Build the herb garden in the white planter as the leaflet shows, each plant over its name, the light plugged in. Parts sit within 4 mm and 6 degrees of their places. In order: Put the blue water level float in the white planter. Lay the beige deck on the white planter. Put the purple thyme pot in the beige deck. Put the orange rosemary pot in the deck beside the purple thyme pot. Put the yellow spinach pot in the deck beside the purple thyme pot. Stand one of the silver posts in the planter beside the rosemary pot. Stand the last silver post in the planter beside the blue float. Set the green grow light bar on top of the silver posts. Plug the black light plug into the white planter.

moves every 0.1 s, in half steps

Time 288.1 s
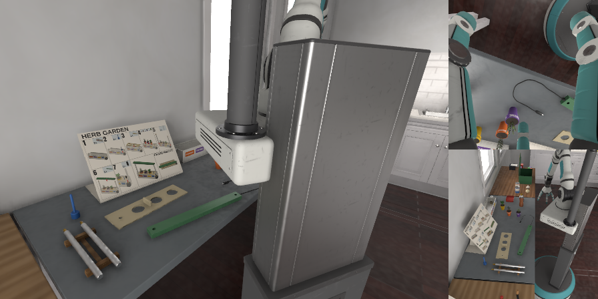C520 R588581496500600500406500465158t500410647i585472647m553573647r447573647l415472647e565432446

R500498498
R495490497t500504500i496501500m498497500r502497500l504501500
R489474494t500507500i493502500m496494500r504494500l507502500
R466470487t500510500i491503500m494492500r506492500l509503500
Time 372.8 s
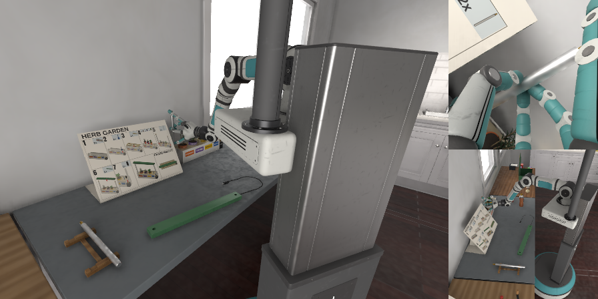C520 R431584564408500540540500592011t500486646i600467640m508511646r492511645l410471645e515502484

R502508498
R504508499
R504508499m500476487r500476487
R502508498
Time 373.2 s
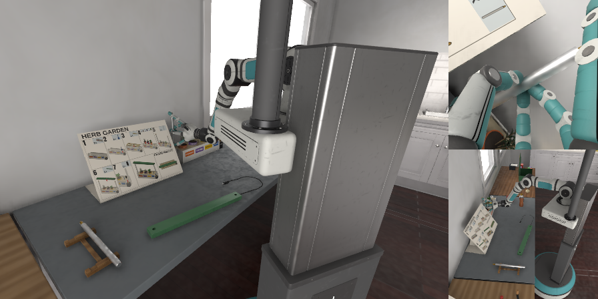C520 R431587564408500540540500592011t500486646i600467640m508511646r492511645l410471645e515504484

R502506498
hold
hold
Rt500517489m498488494r501488494
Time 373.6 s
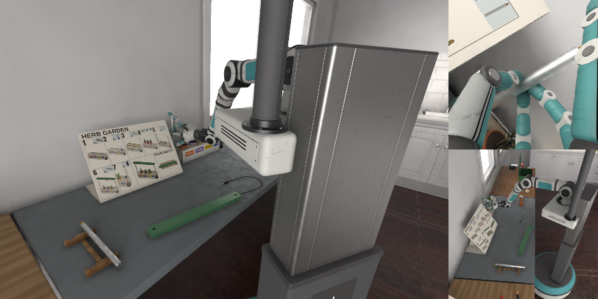C520 R431587564408500540540500592011t500486646i600467640m508511646r492511645l410471645e515506484

R506500497t500501500m500499500r500499500
Rt500499500m501500500r499500500
R508498497m501500500r499500500
R515488494502500500500t500500499m501500500r499500500
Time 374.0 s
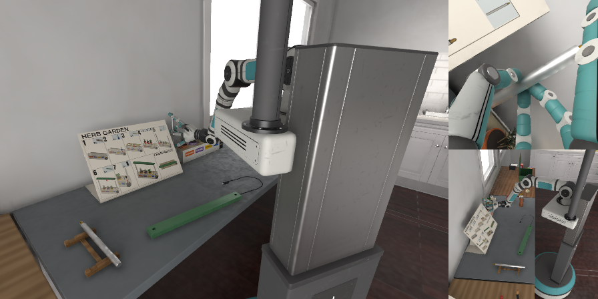C520 R432587563408500540540500592015t500483647i600467640m509512646r492513646l410471645e515505484

R525476488m501501500r498501500
R530466485t500497499i501500499m503504499r496504499l498500499
R536466483t500492500i506498495m505507500r494507500l488496493
R542472468499502494500t500489501i505498496m507510501r493510501l487496492
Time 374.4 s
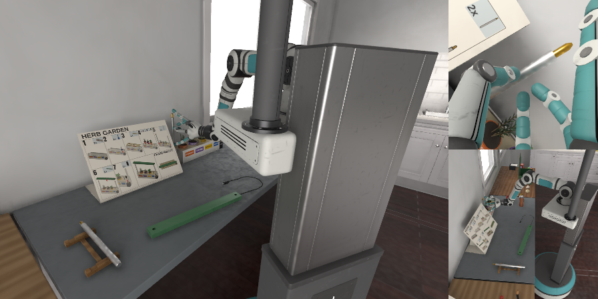C520 R437582560408500540540499592023t500480646i600467640m511516646r489516645l407470643e517496485

R543480449498502486500t500488500i512496490m508510501r492510501l487496492
R531490425495502477500t500488500m508510500r493510501l488496491
R516502405487504468500r495507500l490497492
R497512397481504464500i507498494
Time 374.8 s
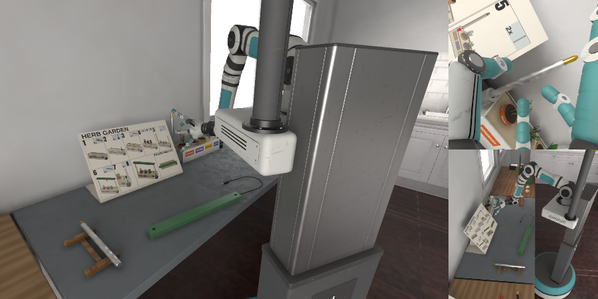C520 R444581542412521542543498590053t500465646i608464633m520527646r480528646l390464632e517476481

R483520397475502465500i504499496
R473522399473502468500i504499496l498499498
R469520399473502470500i503499497
R469518399476500471500i502499498
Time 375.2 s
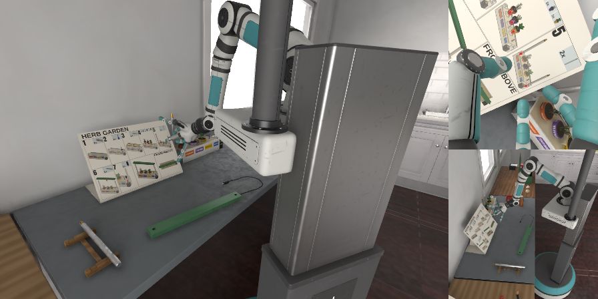C520 R438586523420546538544504589055t500464646i610464632m521528646r479529646l388463630e509461470

R467518402478500473500i503499498
R467516402478502475500i504499496
R465514400478502475500i503499497
R465512400480502475500
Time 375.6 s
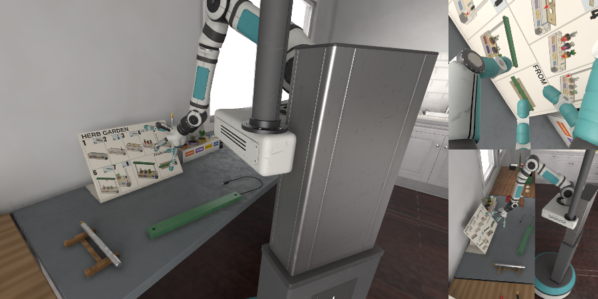C520 R431591501431567529547510588055t500464646i613463629m521529646r479529646l387463629e500454457

R465512402482502474500
R467512402484502474500
R465512402486504476500
R465510400486504476500
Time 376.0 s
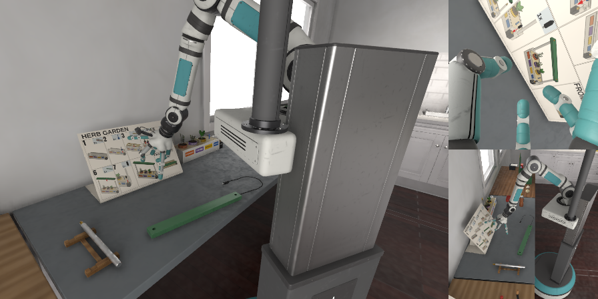C520 R422595476448583521552511585055t500464646i613463628m521529646r479529646l387463629e492450443

R465510400486504476500
R466510404486506476500
R466512404489506477500
R467512402489506477500
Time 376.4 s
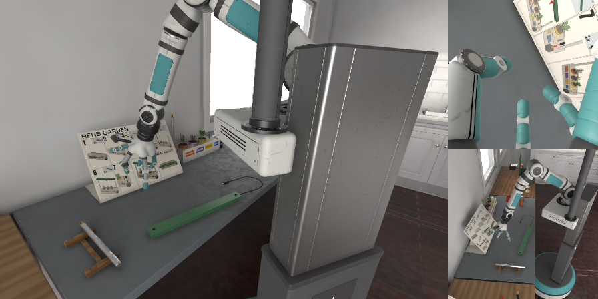C520 R414598455465593514558510581055t500464646i613463629m521529646r479529646l387463629e485451431

R469512399491508477500
R467512398491508477500
R469514397489506477500
R469516399489506479500
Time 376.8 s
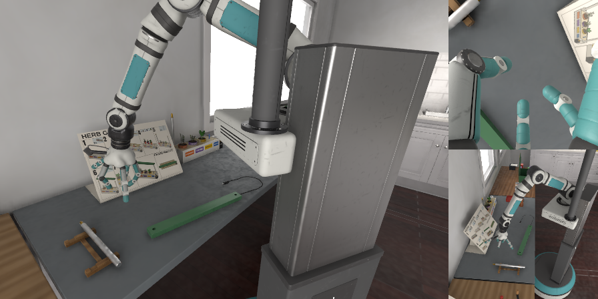C520 R407602433483598508564505577055t500464646i613463629m521529646r479529646l387463629e478456419

R471518401491506479500
R471522401491506481500
R474526403491504483500
R477532414492500487500
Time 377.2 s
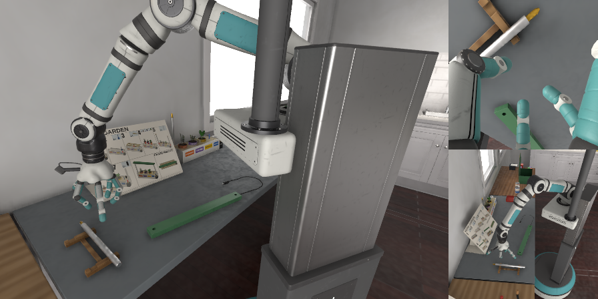C520 R400608411498600502567500575055t500464646i613463629m521529646r479529646l387463629e471467408

R477534429495498491500
R482532448497496496500
R489526467498496500500
R496514486
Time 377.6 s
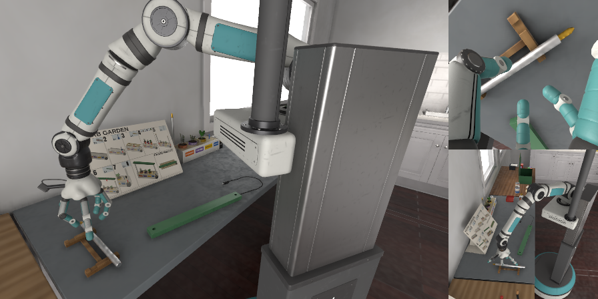C520 R397615401501600500565499576055t500464646i613463629m521529646r479529646l387463629e467477402

R499504496
hold
hold
R504510501500498502500t500501500m499500500r500499500
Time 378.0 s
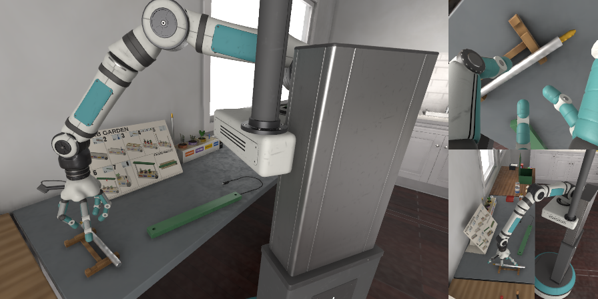C520 R396615401500600500565500576055t500464646i613463629m521529646r479529646l387463629e467478402

R506524499t500505500m497497500r502497500
R508536499
R506538499t500505500m498497500r503497500
R504536499t500505500m498497500r503497500
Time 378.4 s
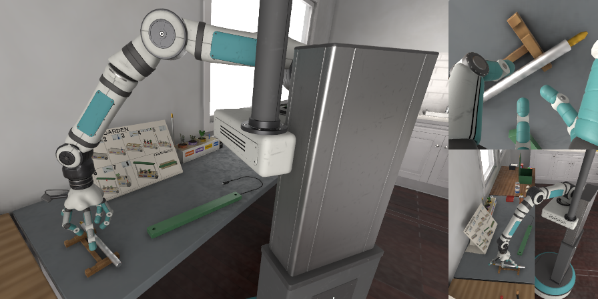C520 R397623401500600500564500577046t500470646i613463629m519526646r482526646l387463629e466484402

R502530500t500505500m498497500r503497500
R504526499t500505500m498497500r502496500
R504522499t500505500m498497500r502496500
R502512500t500505500m498497500r502496500
